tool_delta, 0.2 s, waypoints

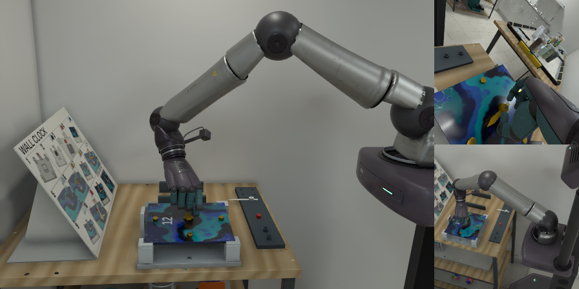R -53 437 875, 0 100 0, 49 0 -87, 14, tips 17 27 107, 17 66 108, 6 44 65, -10 42 58, -22 41 53. Base. Camera 1352, 1 28 96, 100 -4 0

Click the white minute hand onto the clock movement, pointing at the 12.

R549480478500500476501t500501499i500501500m500499507r500499506l501499505 B500500500
